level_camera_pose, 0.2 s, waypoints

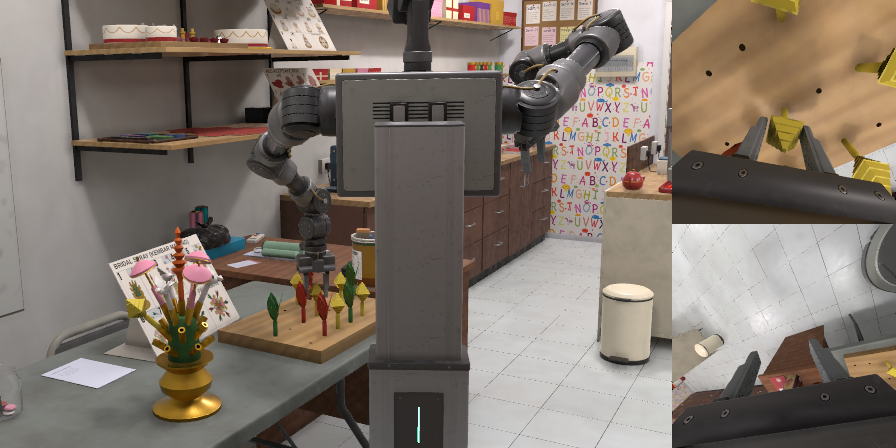R 562 270 2257, 18 94 27, -68 32 -66, 68. L -70 661 2315, 0 100 -1, 98 0 22, 46. Base. Camera 769, 0 19 98, 100 2 0
R641568814518594527432532434068 L482665829500600499598500522046 B500500500

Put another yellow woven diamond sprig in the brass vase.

L482665829500600500597500522000
